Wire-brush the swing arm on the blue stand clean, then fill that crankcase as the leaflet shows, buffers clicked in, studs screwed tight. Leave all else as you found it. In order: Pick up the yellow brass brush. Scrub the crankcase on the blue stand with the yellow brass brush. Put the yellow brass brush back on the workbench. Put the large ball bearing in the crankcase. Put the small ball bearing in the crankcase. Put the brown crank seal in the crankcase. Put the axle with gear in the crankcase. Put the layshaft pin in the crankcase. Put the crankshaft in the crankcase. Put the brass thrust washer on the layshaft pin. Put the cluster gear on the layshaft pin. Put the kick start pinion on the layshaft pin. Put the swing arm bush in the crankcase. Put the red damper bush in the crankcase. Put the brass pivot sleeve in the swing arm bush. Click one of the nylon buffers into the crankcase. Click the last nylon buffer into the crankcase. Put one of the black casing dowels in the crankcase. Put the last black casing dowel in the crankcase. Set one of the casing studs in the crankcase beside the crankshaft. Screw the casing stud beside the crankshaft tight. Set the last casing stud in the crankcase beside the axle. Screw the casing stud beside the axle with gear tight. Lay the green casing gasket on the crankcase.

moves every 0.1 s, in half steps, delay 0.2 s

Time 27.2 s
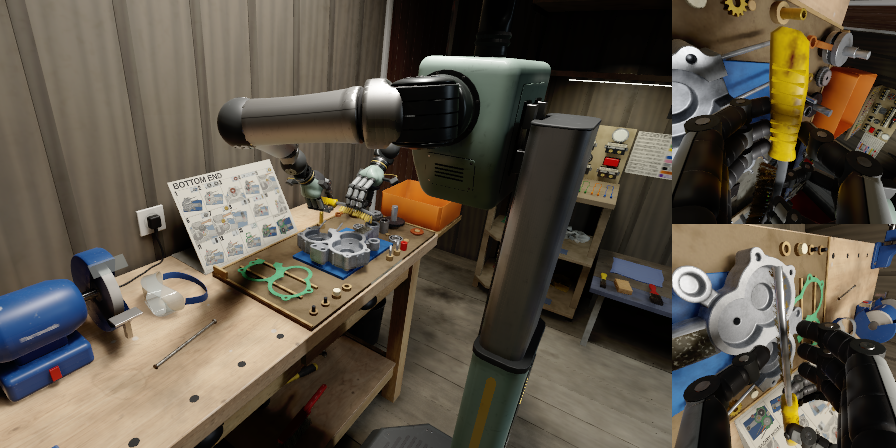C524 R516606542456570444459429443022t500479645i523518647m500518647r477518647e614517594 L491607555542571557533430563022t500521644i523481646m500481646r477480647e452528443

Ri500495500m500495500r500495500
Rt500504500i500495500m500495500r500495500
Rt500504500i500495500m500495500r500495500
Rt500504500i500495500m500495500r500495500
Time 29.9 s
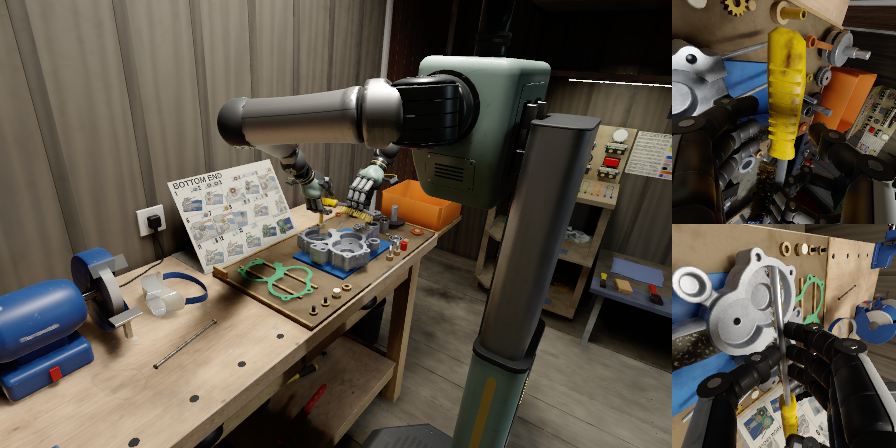C524 R516606542456570444459429443001t500489644i523508646m500508646r477508646e614517594 L491607555542571557533430563049t500534645i523467647m500468647r477468647e452528443

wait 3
L497494494
L494486487
L487474478
L479466471
L476462469
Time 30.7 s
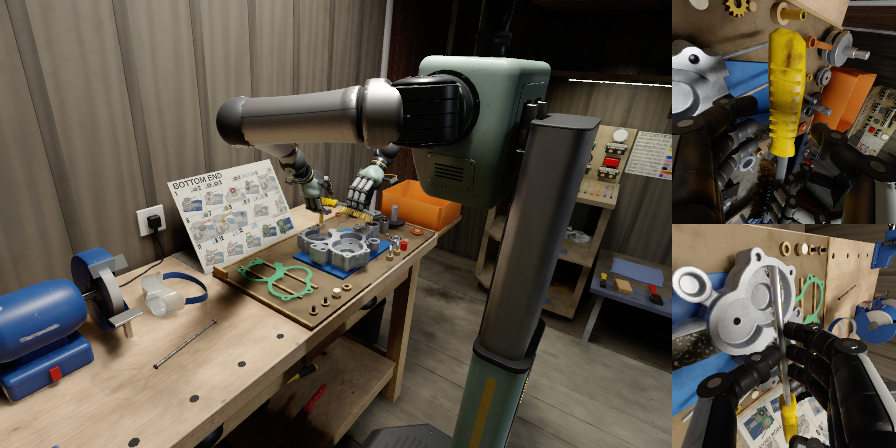C524 R516606542456570444459429443001t500489644i523508646m500508646r477508646e614517594 L490606554542571557533430563050t500535645i523467647m500467647r477467647e451527442

L476460469
L479466473498500498500
L486474480
R502500500506500497500 L492486487500500500500
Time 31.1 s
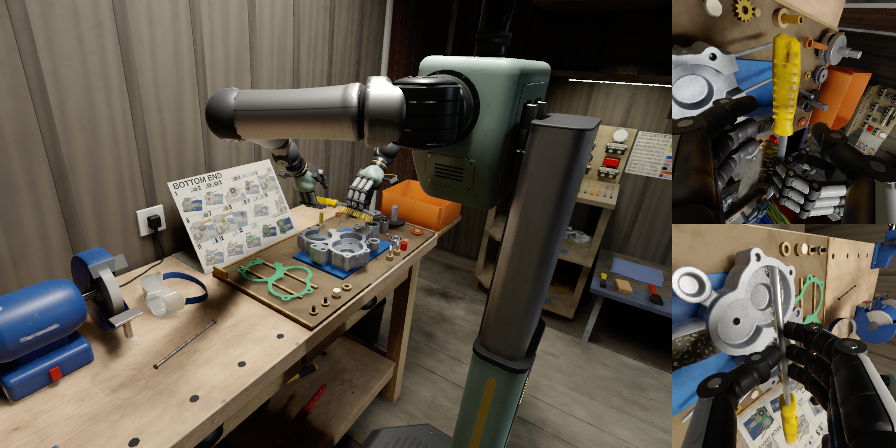C524 R516606542456570444459429443001t500489644i523508646m500508646r477508646e614517594 L485598548542571557533430563050t500535645i523467647m500467647r477467647e449523434

R503500504513500490500
R503502506522500483500
R505508513533500474500
R508510517545500465500e405456499 L500498496
